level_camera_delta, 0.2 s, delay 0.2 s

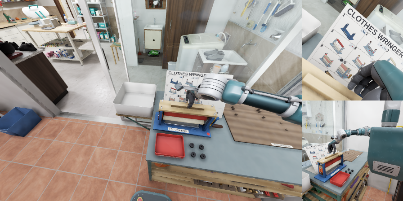R 199 411 380, -1 100 3, 16 -2 99, 33, tips 15 23 124, 21 71 125, 4 72 125, -12 72 122, -27 74 109. Base. Camera 634, 0 72 69, 100 0 0

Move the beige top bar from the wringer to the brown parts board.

R500521500500501500501t500499500i500500500m500500500r500500500l500500500 B500500500
